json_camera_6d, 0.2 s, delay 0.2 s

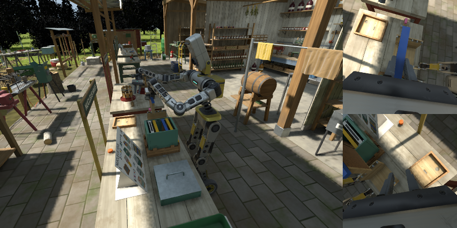R -323 -201 1584, -11 99 -2, -96 -10 25, 32. L -170 -138 1434, -14 47 87, 97 -13 22, 21. Base. Camera 901, -1 -89 -46
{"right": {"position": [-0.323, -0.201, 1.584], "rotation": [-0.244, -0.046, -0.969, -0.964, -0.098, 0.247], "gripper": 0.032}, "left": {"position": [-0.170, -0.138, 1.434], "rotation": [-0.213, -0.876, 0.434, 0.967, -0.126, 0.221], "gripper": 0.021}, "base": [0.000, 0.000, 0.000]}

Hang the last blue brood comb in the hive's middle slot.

{"right": {"position": [-0.323, -0.202, 1.584], "rotation": [-0.244, -0.045, -0.969, -0.964, -0.098, 0.247], "gripper": 0.032}, "left": {"position": [-0.135, -0.109, 1.349], "rotation": [-0.213, -0.875, 0.434, 0.968, -0.128, 0.218], "gripper": 0.000}, "base": [0.000, 0.000, 0.000]}
